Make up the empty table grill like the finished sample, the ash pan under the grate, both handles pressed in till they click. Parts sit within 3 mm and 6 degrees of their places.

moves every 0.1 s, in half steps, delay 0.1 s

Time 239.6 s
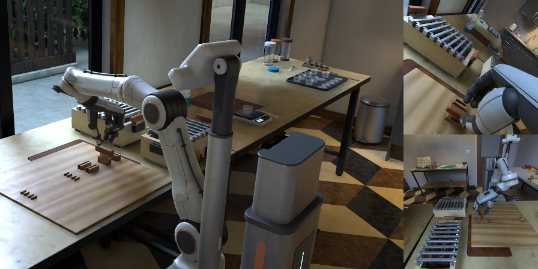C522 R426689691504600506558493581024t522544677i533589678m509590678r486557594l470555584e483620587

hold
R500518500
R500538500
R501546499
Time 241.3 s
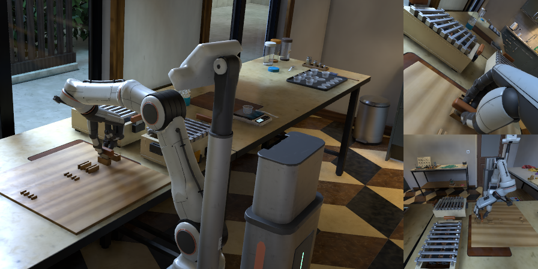C522 R425698691504600506558493581013t522550677i533584678m509584678r486557592l470556583e482621587

Rr500500496l501501496
Rt504536485i497482493m499483492r500500496l501501496
Rr500500496
Rr500501496l500501497
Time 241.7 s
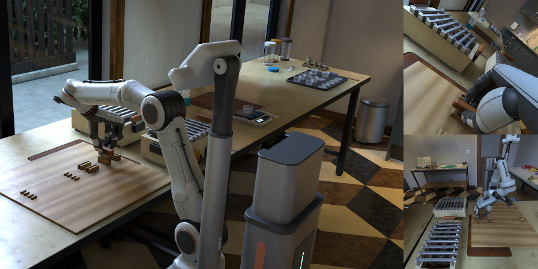C522 R426698691504600506558493581012t522551676i534584678m509584678r486557587l471557578e482621587

Rr500501496l500501497
R503494500
R503474500r499501496l500501497
R503454500
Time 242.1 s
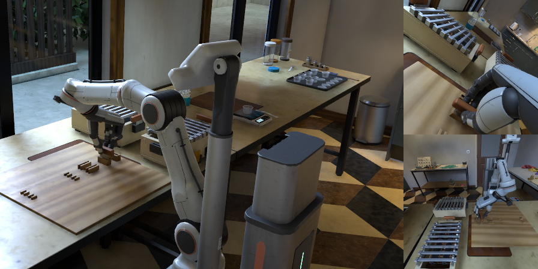C522 R426696691504600506558493581012t522551676i534584678m509584678r486558582l470558574e483621587

R508442500
R518440501r500502499l500501499
R541440503
R565442506
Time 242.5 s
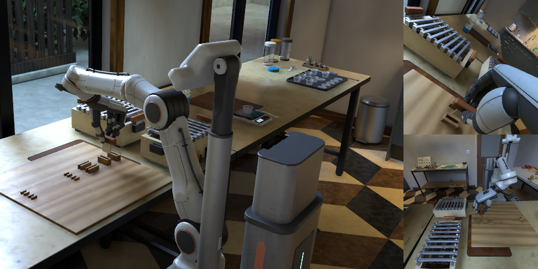C522 R430684691504600506558493581011t522551676i534584678m509584678r486559580l469559572e486619585

R584450510r499502499
R594456511
R597462511
R598466509
